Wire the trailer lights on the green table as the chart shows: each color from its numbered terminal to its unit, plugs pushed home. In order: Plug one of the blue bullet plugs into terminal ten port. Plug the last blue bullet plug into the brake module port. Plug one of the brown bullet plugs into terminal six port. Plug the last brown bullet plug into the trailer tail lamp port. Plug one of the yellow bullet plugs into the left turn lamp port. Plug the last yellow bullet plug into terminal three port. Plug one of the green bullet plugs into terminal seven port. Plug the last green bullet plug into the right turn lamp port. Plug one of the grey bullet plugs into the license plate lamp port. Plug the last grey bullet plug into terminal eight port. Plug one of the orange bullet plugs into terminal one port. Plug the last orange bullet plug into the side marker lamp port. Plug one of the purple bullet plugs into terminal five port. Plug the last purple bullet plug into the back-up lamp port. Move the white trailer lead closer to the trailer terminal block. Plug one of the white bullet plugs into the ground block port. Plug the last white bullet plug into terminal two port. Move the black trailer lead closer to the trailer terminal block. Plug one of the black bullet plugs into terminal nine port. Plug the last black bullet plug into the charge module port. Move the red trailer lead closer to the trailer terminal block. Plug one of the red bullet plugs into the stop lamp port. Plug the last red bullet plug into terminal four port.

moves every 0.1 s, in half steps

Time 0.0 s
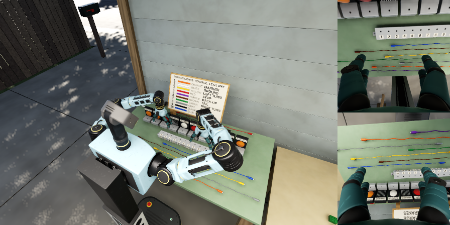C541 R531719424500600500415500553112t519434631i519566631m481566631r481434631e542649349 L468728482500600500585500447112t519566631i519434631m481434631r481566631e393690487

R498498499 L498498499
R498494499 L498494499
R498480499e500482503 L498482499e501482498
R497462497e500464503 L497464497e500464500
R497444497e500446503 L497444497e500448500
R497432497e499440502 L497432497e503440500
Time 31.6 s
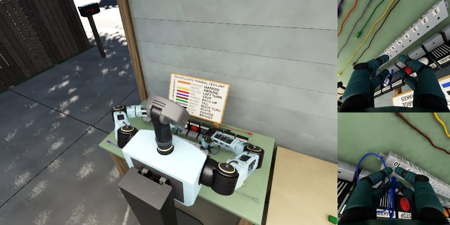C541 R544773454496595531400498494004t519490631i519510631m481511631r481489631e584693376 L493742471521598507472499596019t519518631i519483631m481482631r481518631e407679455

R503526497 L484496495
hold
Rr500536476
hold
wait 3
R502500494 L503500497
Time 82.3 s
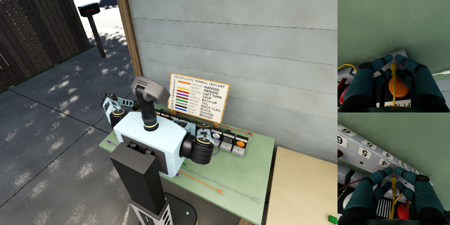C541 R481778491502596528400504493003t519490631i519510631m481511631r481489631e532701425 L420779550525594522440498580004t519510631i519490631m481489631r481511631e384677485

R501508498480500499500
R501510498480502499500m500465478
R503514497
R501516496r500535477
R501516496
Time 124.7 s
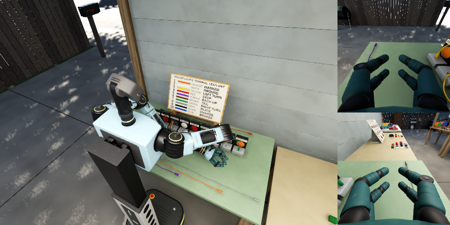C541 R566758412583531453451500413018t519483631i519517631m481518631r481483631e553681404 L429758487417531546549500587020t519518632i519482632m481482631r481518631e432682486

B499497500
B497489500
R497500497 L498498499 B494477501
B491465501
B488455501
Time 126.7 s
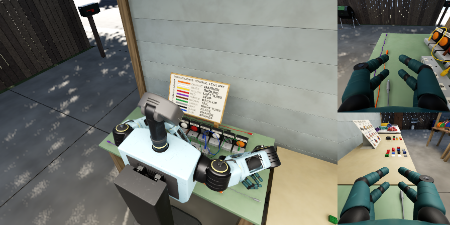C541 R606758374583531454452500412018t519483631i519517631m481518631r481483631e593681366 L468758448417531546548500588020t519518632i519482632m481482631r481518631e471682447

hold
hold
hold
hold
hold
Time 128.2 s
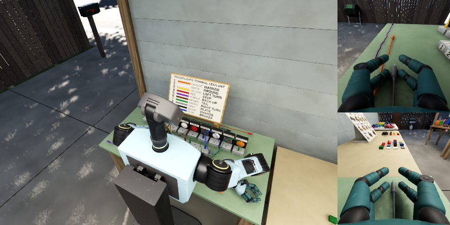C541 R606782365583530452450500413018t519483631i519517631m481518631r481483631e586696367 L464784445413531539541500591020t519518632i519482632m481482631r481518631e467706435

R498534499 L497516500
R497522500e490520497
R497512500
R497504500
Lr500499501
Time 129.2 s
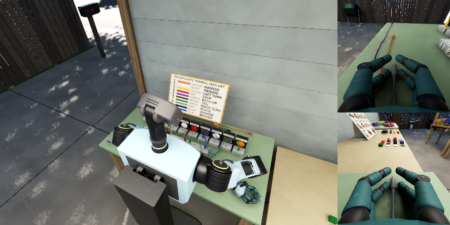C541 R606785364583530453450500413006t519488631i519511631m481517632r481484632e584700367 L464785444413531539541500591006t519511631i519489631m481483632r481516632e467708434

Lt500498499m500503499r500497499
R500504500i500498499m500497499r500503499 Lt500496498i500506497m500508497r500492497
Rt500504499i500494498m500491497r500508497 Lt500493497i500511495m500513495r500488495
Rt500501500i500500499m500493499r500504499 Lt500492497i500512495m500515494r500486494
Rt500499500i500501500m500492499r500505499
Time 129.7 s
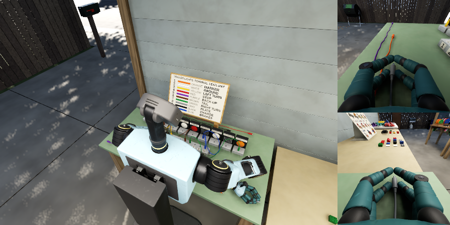C541 R606785364582530452450500413000t519492631i519508630m481516632r481489631e584700367 L464785444413531539541501591000t519506629i519494629m481485631r481510629e467708434

Rm500491499 Lt500500501i500500501m500506499r500499500
Rm500491498 Lr500500501
Rm500490497 Lr500499500
R502500501m500489497r500504499 L499500502t500503501i500497501m500506500r500499501
R502494501m500488496 L499496502m500507500r500499501
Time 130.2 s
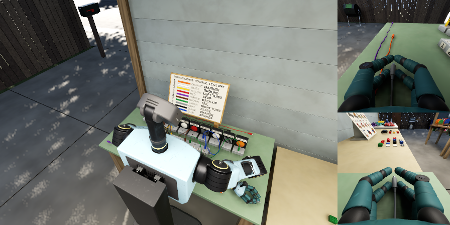C541 R606785364582531452450500413004t519490631i519509631m481514632r481488632e584700367 L464785444413531539541501591000t519508631i519492630m481485632r481511631e467708434

R502484501m500487496 L497486503m500508499
R500476500r500505499 L497478503
R498478499m500489496 Lm500508498r500497500
Rr500508497 L497488497r500496499
Rm500490496r500509497 L497494497r500495499
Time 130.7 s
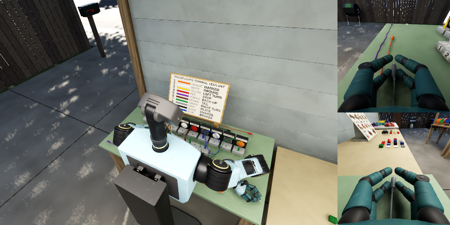C541 R606782365583531453450500413004t519490631i519509631m481510632r481486633e586697366 L464782445414531539541500591003t519510631i519491631m481489632r481514633e466705437

Rr500510496 Lm500507497r500493498
Rm500490495r500511496
Lm500508497r500492497
Rr500512495 Lm500508497
Lr500491497
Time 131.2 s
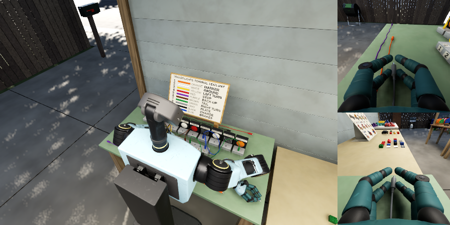C541 R606782365583531453450500413004t519490631i519509631m481511631r481487632e586697366 L464782445413531539541500591003t519510631i519491631m481489632r481513632e466705437

R494494501r500513494 L498494499m500508496r500491496
R488482506502500501500m500489495 L504478501498500493500r500490496
R476470514505502504500r500513494 L509460505496498486500m500509496
R459462528510504510500r500514494 L508446512490498474500r500489496
R444460540513504516500m500488494 L506440518488496464500m500510496
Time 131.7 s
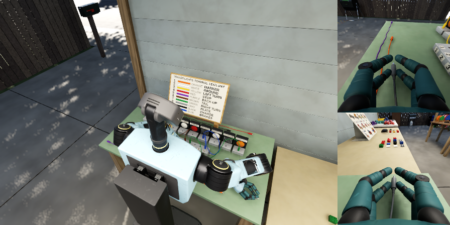C541 R602778368581535453449501414004t519490631i519509631m481512632r481488631e588695366 L466776446417540538541499591003t519510631i519491631m481488632r481512632e464699443

R437460549516506518500m500487494 L504440521486496457500r500489495
R436462551518506520500r500514494 L501440524484494456500r500488495
R436462551518506520500r500515494 L501444524484494456500m500511495
R436464551519506521500m500486494 L501446524484494456500r500488495
R433466551519506521500 L502450523485494455500m500512495
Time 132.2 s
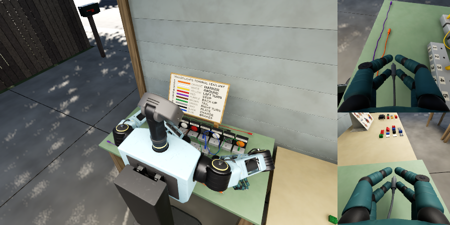C541 R589771378573552456446505416004t519489631i519510631m481512631r481488632e590688367 L467765450433568529537497593003t519510631i519491631m481488632r481512632e451682459

R433466551519506521500r500516493 L501456521485496455500r500487495
R433466551519506521500m500485494 L501462521485496455500r500487494
R434466549521506522500r500517493 L500468518483496455500m500513495r500486494
R434468549521506522500 L499474517483494455500
R437470549521506522500m500484494r500517493 L500480516483496455500m500514494
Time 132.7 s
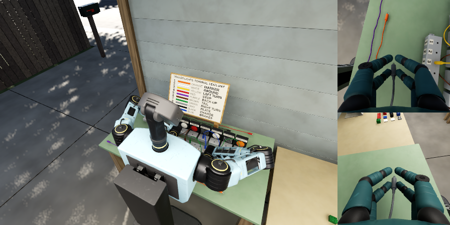C541 R575764389562569462441508419004t519489631i519510631m481512632r481488632e590685369 L468759454458589518533496594003t519510631i519491631m481488632r481512632e430671465

R438472548521506522500 L500484513484496456500r500486494
R441476545521506522500m500483493r500517492 L500488513485496455500r500485494
R442478543521506522500r500518492 L500490510485496455500m500515494
R444480540521506522500m500482492 L500492510485494455500
R446482538519506524500 L501492511485494455500m500516493r500485493
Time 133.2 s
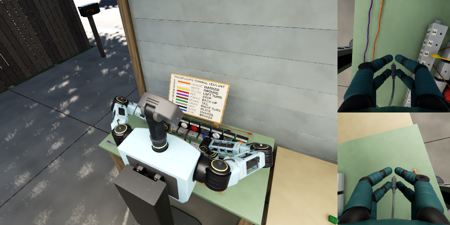C541 R563760399549582471437510423004t519489631i519510631m481512632r481489632e590683371 L469757457488599507529497596003t519510631i519491631m481488632r481512632e409668462

R448484538521506525500 L504494514485494455500
R450486536522506523500m500481492e500492503 L508494519485490455500r500484493
R451488535522506523500m500481491r500519491 L513494526487486456500m500517493
R452490533522506523500 L519494536490478458500
R455492533522506523500 L526494547491472464500m500517492
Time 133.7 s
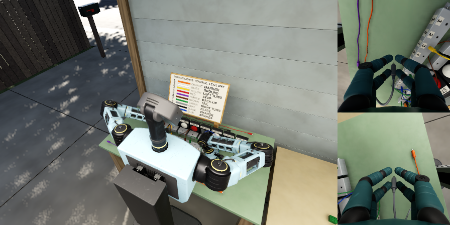C541 R552757407533593482432511428004t519489631i519510631m481512632r481489632e590682371 L472756462519598498519499598003t519510631i519491631m481488632r481511632e394669455

R456492532521506522500m500480490 L535492559496464471500m500518492r500483492e497500497
R458494530519506524500 L541492567496458479500
R457496527521506525500r500520491 L547492572499454486500
R457496527521506525500m500479490 L549492573499452492500m500519491
R457496527522506523500r500520490 L550492574501452496500r500482492
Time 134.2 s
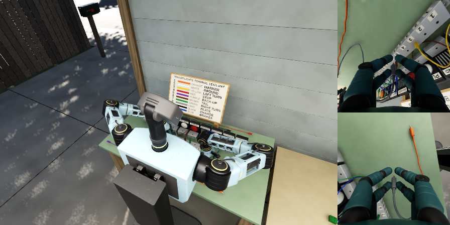C541 R543756414517598495427509432004t519489631i519510631m481512632r481489632e590683370 L481754476531595503489500599003t519510631i519491631m481488632r481511631e396669457

R456496529522506523500 L550492574501452498500
R457496527522506523500m500479489r500521490 L552492576501452498500m500520491
R456496529522506523500 L553494577501452498500e573500528
R458496530522506523500m500478489 L555498578502450501500r500481491
R456498529522506523500 L555508578502452501500m500520490
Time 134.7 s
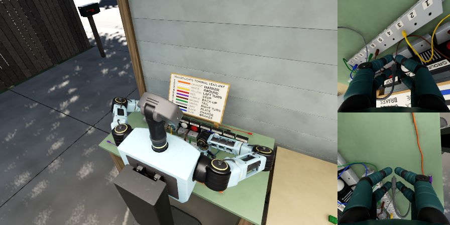C541 R533756421502600510423507437004t519489631i519510631m481512632r481489632e590685368 L492753493529595513456501590003t519510631i519491631m481488632r481512632e408670462

R458498530522506523500r500522489 L553532574502456501500m500521490
R457498527522506523500m500478488 L545560565503466500500
R459498526521504522500m500477488e499508494 L533584548503478500500r500480491
R463498524518504520500 L520594529r500480490
R469498519513504516500 L508586512m500522489
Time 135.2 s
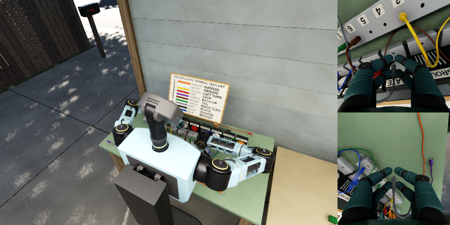C541 R525756427488596524420504441004t519489631i519510631m481511632r481489632e590688367 L500767505525595518440500580003t519510631i519491631m481488632r481512632e424677464

R477498512511502512500r500523488 L503568503
R488498506506502508500m500476487 L501544496r500479490
R494498501 L499526494
hold
Rr500524488 L500504497m500523488r500479489
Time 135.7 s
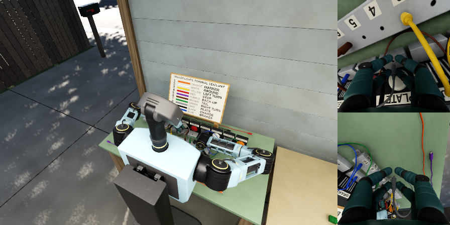C541 R523755429484595527419503442004t519489631i519510631m481511632r481489632e590689366 L500775505525595519440500580003t519510631i519491631m481488632r481511632e428683462

Rr500524487 Lr500478489
Rm500475486
hold
Lm500524488
Rr500525487
Lm500524487r500477488
R500500497r500525486 L501496496
Rm500474485
Lm500525487
Rr500526486 Lr500476488
Lm500525486
Rm500473485 Lr500476487
Rr500526485
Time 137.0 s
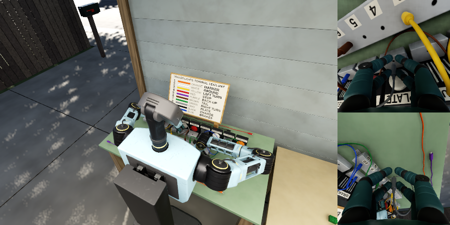C541 R523756429484595527419503442004t519489631i519510631m481511631r481489632e590689366 L500775505525595519440500580003t519510631i519491631m481489631r481511632e428683462

L500500497r500475487
Rm500473484r500527485 L501502496m500526486
L501504496
Rm500472484 L500506497r500475486
L500508497m500526485
Rr500527484 L500510497r500474486
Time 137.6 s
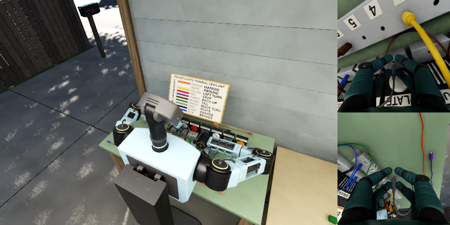C541 R523756429484595527419503442004t519489631i519510631m481511631r481489631e590689366 L500776505525595519440500580003t519510631i519491631m481489631r481511631e429684462

L500512497
Rm500472483r500528484 L500512497m500527485
hold
Rm500471483
Lr500473485
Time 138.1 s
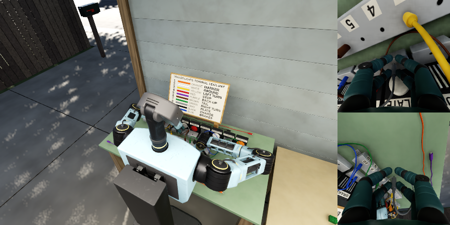C541 R523755429484595527419503442004t519489631i519510631m481511631r481489631e590689366 L500778504526595520440500580003t519510631i519491631m481489631r481511631e429685462

Lm500527484
Rr500528483
Rm500471482r500529483 L498504496m500528484
Rm500470482 Lr500472485
L498508496
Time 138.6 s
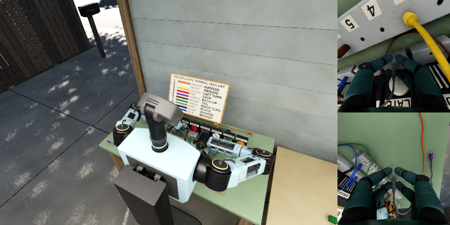C541 R523756429484595527419503442004t519489631i519510631m481511631r481489631e590689366 L500778504526595520440500580003t519510631i519491631m481489631r481511631e429685462

L498510499r500472484
L498512499
Rr500529482 L500514497
L498516496
R500500500m500469481r500530482 L498516496m500529483r500471484
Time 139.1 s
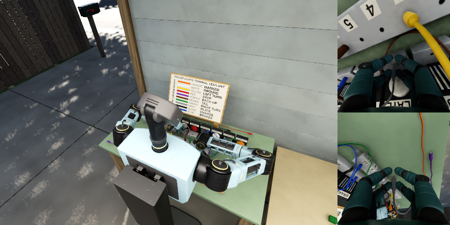C541 R523755429484595527419503442004t519489631i519510631m481511631r481489631e590689366 L500779505526594520440500580003t519510631i519491631m481489631r481511631e430685462

L497516497
L497516497
hold
hold
hold
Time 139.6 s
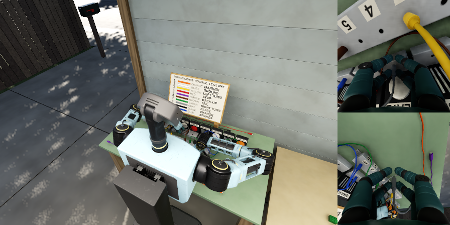C541 R523756429484595527419503442004t519489631i519510631m481511631r481489631e590689366 L500780505526594520440500580003t519510631i519491631m481489631r481511631e430686462

Rm500468480r500531481 L498502496t500495500i500504500m500519491r500482491
L498496496m500506498r500494498
L498494499t500495500i500505500m500502499r500498499
Lt500500499i500500499m500503499r500497499
Lt500503499i500497499m500502499r500499499
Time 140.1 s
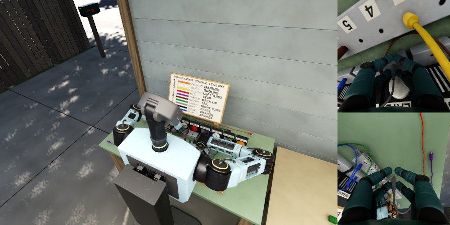C541 R523756429484595527419503442004t519489631i519510631m481511631r481489631e590689366 L500779505525595519440500580000t519507631i519492631m481487632r481513632e430685462

Lt500508499i500493499m500498499r500502499
Rm500467479 Lt500510500i500491500m500496499r500504499
Lm500496499r500505499
Rr500532480 Lr500504500
Li500497500m500498500r500502500
hold
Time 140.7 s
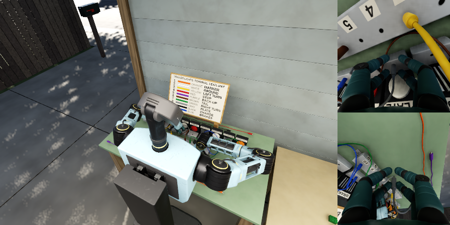C541 R523756429484595527419503442004t519489631i519510631m481511631r481489631e590689366 L500779505525595519440500580018t519517631i519483631m481483631r481518631e430685462

R498496499 L498496496i500499500
R501480506500504500500m500466478 L495476493
R500464518500510500500 L490452490
R502464545500524500500 L484420487
R503478569501536498500r500533479 L480400484e448440510
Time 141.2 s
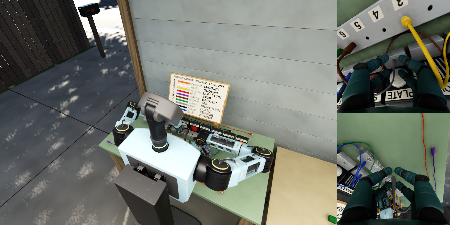C541 R523751433486595528414503448004t519489631i519510631m481511631r481489631e590688368 L499771503525595520440499580019t519517631i519482631m481483631r481518631e426682463

R503492588501544498500 L475388480499502502500e445436507
R504502596503548500500 L469388475499506502500e438436501
R505508599502550501500m500465477 L455400461496514505500
R506516600502550501500 L442416445495524506500
R507538596503546500500 L429434432492532509500
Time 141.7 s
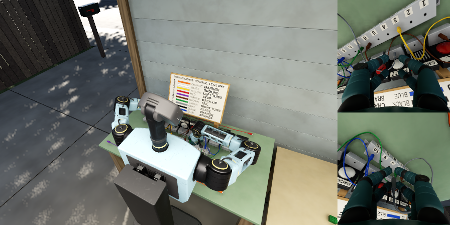C541 R525752454496595531402502480004t519489631i519510631m481511631r481489631e581690380 L490751496525595517447499585019t519517631i519482631m481483631r481518631e412669463

R510566586503538500500 L426448427494538511500
R512590561503524500500r500534478 L427458428493538512500
R513600539e452536518 L433464433493534512500
R510592516m500465476e465530508 L446472446492528509500
R505576504 L460478457495522506500
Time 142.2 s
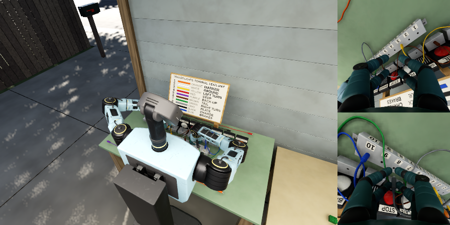C541 R527770465500595531400502493004t519489631i519510631m481511631r481489631e570697387 L476743483521597508468500595019t519517631i519482631m481482631r481518631e396665457

R503550497m500464476 L476486473496514505500
R501532496
hold
hold
Rr500535477
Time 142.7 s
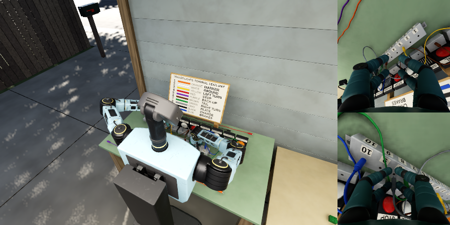C541 R527775465500595532400503493004t519489631i519510631m481511631r481489631e567699386 L474741481520598505473500596019t519517631i519482631m481482631r481518631e393665455

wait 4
R503498497
hold
hold
hold
R500502497
R500504497
R500506497
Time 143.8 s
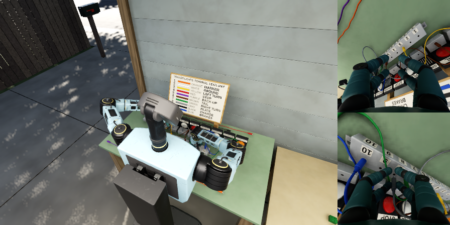C541 R527776465500595532400503493004t519489631i519510631m481511631r481489631e567700386 L474741481520598505473500596019t519517631i519482631m481482631r481518631e393665455

R503506497
R503508497
R500510497
R500512497r500535476
R500512497
